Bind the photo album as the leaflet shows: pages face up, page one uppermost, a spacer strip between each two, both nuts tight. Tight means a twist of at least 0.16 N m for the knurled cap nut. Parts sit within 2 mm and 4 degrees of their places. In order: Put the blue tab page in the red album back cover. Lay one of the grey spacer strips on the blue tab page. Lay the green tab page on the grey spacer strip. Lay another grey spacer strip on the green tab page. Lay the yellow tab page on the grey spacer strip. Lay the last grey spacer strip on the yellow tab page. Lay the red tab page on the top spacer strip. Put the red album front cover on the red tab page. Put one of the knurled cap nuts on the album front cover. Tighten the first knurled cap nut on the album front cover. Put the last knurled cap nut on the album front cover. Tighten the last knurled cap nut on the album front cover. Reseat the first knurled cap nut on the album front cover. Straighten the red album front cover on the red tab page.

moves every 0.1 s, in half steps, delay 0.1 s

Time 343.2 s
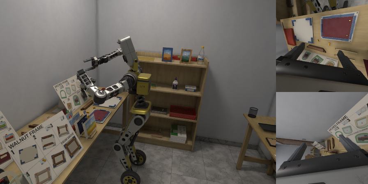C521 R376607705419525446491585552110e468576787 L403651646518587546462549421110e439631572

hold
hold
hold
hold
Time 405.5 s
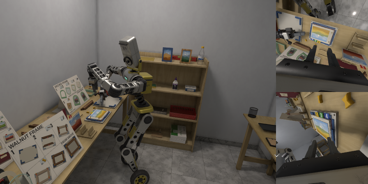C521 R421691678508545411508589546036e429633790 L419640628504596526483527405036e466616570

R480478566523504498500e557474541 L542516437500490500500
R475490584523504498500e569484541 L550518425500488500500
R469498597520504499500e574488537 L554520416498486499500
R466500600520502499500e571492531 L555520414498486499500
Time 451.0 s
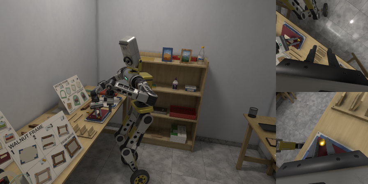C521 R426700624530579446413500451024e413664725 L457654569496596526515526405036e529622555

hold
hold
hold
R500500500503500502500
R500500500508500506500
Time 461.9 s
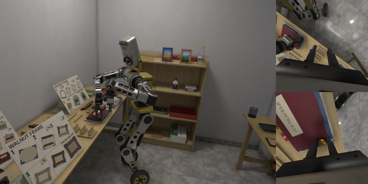C521 R426701625500600500594500467032e411636695 L457654569496596526515526405036e529622555

R500500500500534500469e502510501
R500500500500570500500
R500500500500592500500
R500500500500602500500
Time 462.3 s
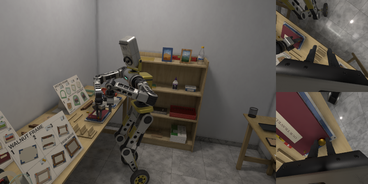C521 R426701625500600500583500444024e411637696 L457654569496596526515526405036e529622555

R500500500500606500500
R500500500500608500500
R500500500500608500500
R500500500500608500500
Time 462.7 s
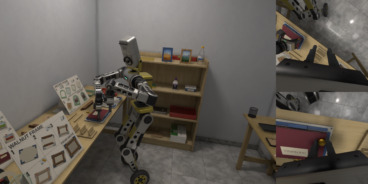C521 R426701625500600500507500400024e412639696 L457654569496596526515526405036e529622555

R500500500500608500500e504518501
R499500502500608500500
R499500502500608500500
R500500500500608500500
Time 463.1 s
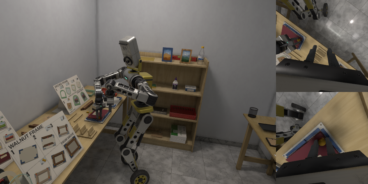C521 R426701625500600500431500427024e412642696 L457654569496596526515526405036e529622555

R500500500500608500500
R500500500500606500500
R500500500500606500500
R500500500500608500500
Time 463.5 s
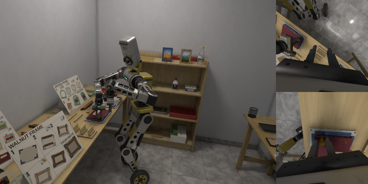C521 R426701625500600500400500501024e413645696 L457654569496596526515526405036e529622555

R502500501500608500500e508522503
R502500501500608500500
R500500500500608500500
R500500500500608500500
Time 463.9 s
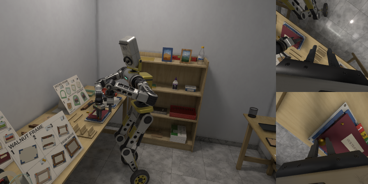C521 R426701625500600500426500567024e415649696 L457654569496596526515526405036e529622555

R500500500500608500500
R500500500500608500500
R501500498500606500500
R501500498500606500500e516526498
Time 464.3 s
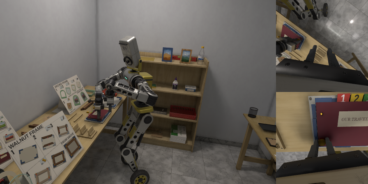C521 R426701625500600500509500600024e417653696 L457654569496596526515526405036e529622555

R501500498500608500500
R500500500500606500500
R500500500500596500500
R500500500500580500500
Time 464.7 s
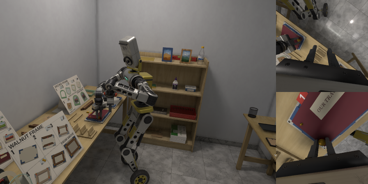C521 R426701625500600501572500569024e420658696 L457654569496596526515526405036e529622555

R500500500500546500500
R500500500500516500500
hold
hold
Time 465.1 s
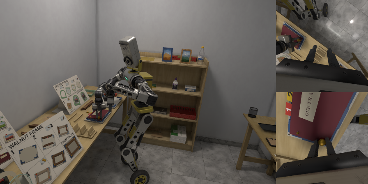C521 R426701625500600500593500537024e421660696 L457654569496596526515526405036e529622555

R500500500500466500510
R500500500500428500507
R500500500500408500500
R500500500500398500500
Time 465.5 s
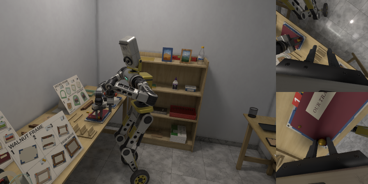C521 R426701625500600501574500567031e420658696 L457654569496596526515526405036e529622555

R500500500498394499500
R500500500498392499500e489484502
R500500500500392500500
R500500500500394500500
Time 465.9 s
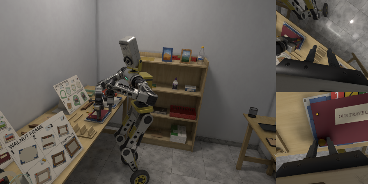C521 R426702625500600500502500600031e417654696 L457654569496596526515526405036e529622555

R499500502500394500500
R500500500500392500500
R500500500500392500500
R500498500500392500500
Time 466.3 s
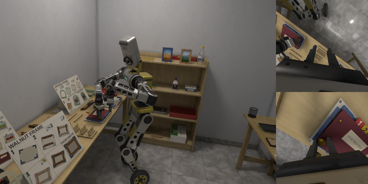C521 R426702625500600500436500577031e415649696 L457654569496596526515526405036e529622555

R499498502500394500500
R500500500498394499500
R500500500498392499500
R500500500500392500500e498492499
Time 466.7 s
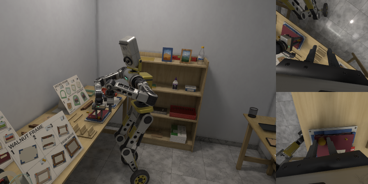C521 R426701625500600500400500495031e413645696 L457654569496596526515526405036e529622555

R500500500500392500500
R501500498500392500500
R498500499500394500500
R500500500500394500500
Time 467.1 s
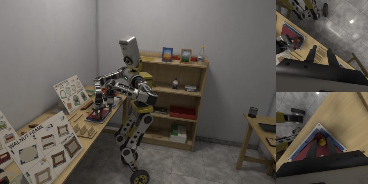C521 R426701625500600500436500423031e412642696 L457654569496596526515526405036e529622555

R500500500500392500500
R500500500500392500500
R500500500500392500500
R500500500500392500500
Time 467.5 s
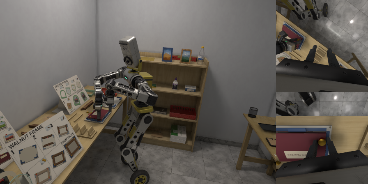C521 R426701625500600500513500401031e412639696 L457654569496596526515526405036e529622555

R500500500500394500500
R500500500500396500500
R500500500500404500500
R500500500500418500500
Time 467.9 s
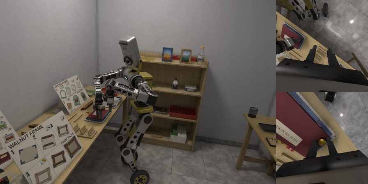C521 R426702625500600500581500441031e411636695 L457654569496596526515526405036e529622555

R500500500500452500500
hold
hold
R500500500500534500469e501510503
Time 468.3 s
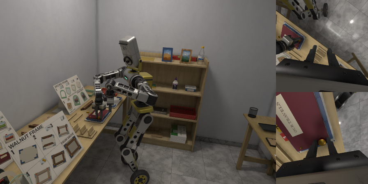C521 R426702625500600500594500467031e411635695 L457654569496596526515526405036e529622555

R500500500500570500500
R500500500500592500500
R500500500500604500500
R500500500500608500500
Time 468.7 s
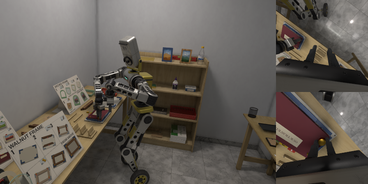C521 R426701625500600500571500429024e411637695 L457654569496596526515526405036e529622555

R500500500500608500500
R500500500500606500500
R500500500500606500500
R500500500500608500500
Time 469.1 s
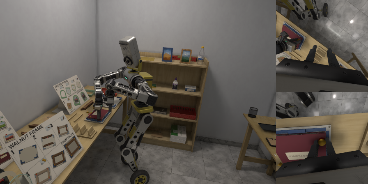C521 R426702625500600500487500401024e412639696 L457654569496596526515526405036e529622555

R499500502500608500500e503518502
R499500502500608500500
R500500500500608500500
R500500500500608500500
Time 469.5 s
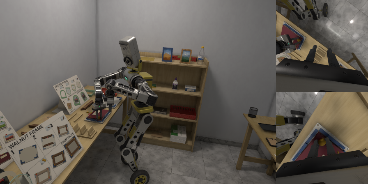C521 R426702625500600500418500443024e412642696 L457654569496596526515526405036e529622555

R500500500500608500500
R500500500500608500500
R500500500500608500500
R502500501500606500500e508522503
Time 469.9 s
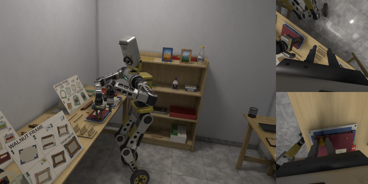C521 R426702625500600500402500522024e413645696 L457654569496596526515526405036e529622555

R502500501500606500500
R500500500500608500500
R500500500500608500500
R500500500500608500500
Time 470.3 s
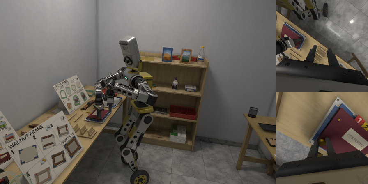C521 R426702625500600500450500586024e415649696 L457654569496596526515526405036e529622555

R500500500500608500500
R500500500500608500500
R501500498500608500500e516526498
R501500498500606500500
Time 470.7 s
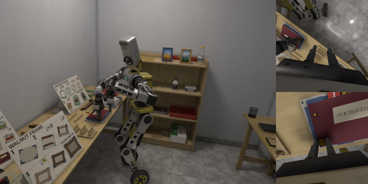C521 R426702625500600500530500595024e417653697 L457654569496596526515526405036e529622555

R500500500500604500500
R500500500500596500500
R500500500500580500500
R500500500500548500500
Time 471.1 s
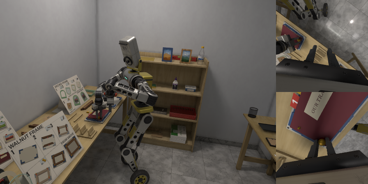C521 R426702625500600500587500549024e420659696 L457654569496596526515526405036e529622555

hold
hold
hold
R500500500500466500510
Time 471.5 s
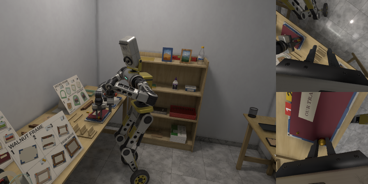C521 R426702625500600500593500537024e421660696 L457654569496596526515526405036e529622555

R500500500500430500507
R500500500500408500500
R500500500500398500500
R500500500500394500500
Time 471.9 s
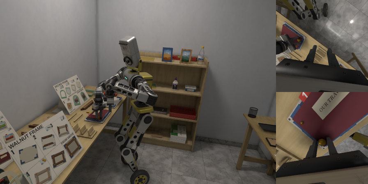C521 R426702625500600500560500580031e419657696 L457654569496596526515526405036e529622555

R500500500500392500500
R500500500500392500500e492484502
R500500500500392500500
R500500500500392500500
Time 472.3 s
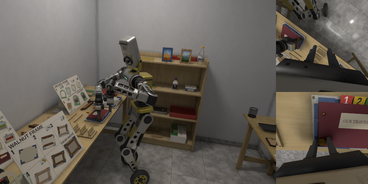C521 R426702625500600500482500598031e416652696 L457654569496596526515526405036e529622555

R500500500500392500500
R500500500500394500500
R500498500500394500500
R500500500500392500500
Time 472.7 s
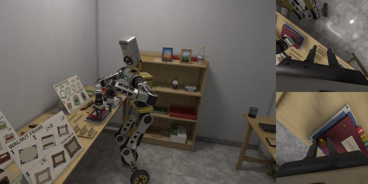C521 R426702625499600500416499554031e414648696 L457654569496596526515526405036e529622555

R499500502500392500500
R500500500500392500500
R500500500501392498500e497492501
R500498500501394498500
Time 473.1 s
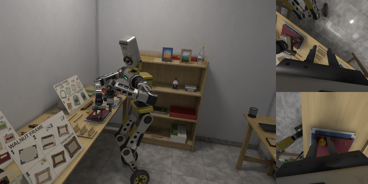C521 R426702625499600500403499474031e413643696 L457654569496596526515526405036e529622555

R500500500500394500500
R500500500500392500500
R500500500500392500500
R500500500500392500500
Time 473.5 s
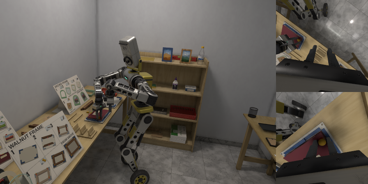C521 R426702625500600500453500412031e412641696 L457654569496596526515526405036e529622555

R500500500500392500500
R498500499500392500500
R500500500501392498500
R501500498501394498500
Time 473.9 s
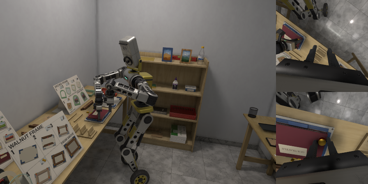C521 R426702625500600500534500406031e411638696 L457654569496596526515526405036e529622555

R501500498500396500500
R500500500500404500500
R500500500500418500500
R500500500500452500500
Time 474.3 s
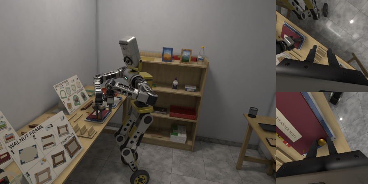C521 R426702625500600500589500455031e411636695 L457654569496596526515526405036e529622555

hold
hold
hold
R500500500500534500469e501510503
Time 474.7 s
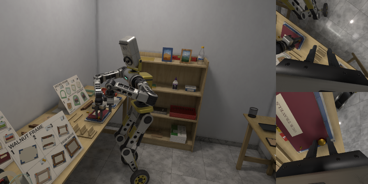C521 R426702625500600500594500467031e411635695 L457654569496596526515526405036e529622555

R500500500500570500500
R500500500500592500500
R500500500500602500500
R499500502500606500500
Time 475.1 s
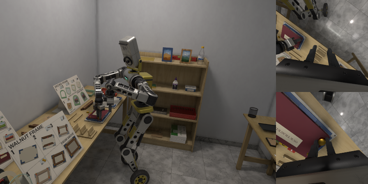C521 R426702625500600500564500423024e412637695 L457654569496596526515526405036e529622555

R499500502500608500500
R500500500500608500500
R500500500500608500500
R500500500500608500500
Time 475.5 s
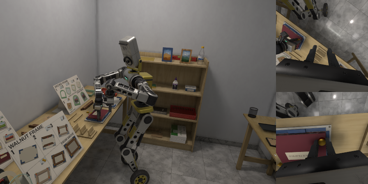C521 R426702625500600500487500401024e412639696 L457654569496596526515526405036e529622555

R500500500500608500500e503516502
R500500500500608500500
R500500500500608500500
R500500500500608500500
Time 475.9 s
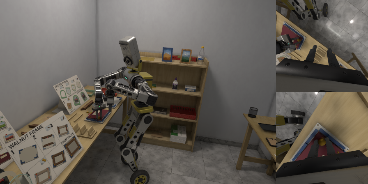C521 R426702625500600500418500443024e412642696 L457654569496596526515526405036e529622555

R500500500500608500500
R500500500500606500500e506520502
R500500500500606500500
R500500500500608500500
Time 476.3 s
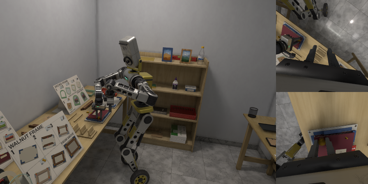C521 R426702625500600500401500511024e413645696 L457654569496596526515526405036e529622555

R500500500500608500500
R500500500500608500500
R500500500500608500500
R500500500500608500500
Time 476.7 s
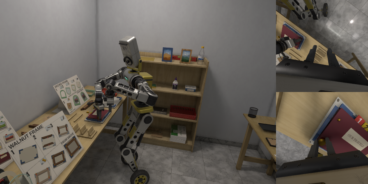C521 R426702625500600500449500586024e415649697 L457654569496596526515526405036e529622555

R500500500500608500500e512524501
R500500500500608500500
R500500500500608500500
R500500500500606500500
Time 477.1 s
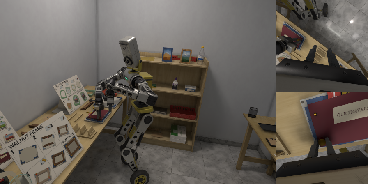C521 R426702625500600500529500596024e417654697 L457654569496596526515526405036e529622555

R500500500500604500500
R500500500500596500500
R500500500500580500500
R500500500500548500500
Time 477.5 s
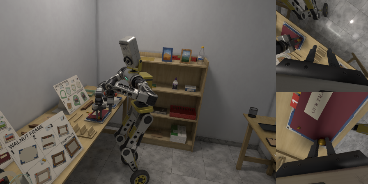C521 R426702625500600500587500550024e420658696 L457654569496596526515526405036e529622555

hold
hold
hold
R500500500500466500510
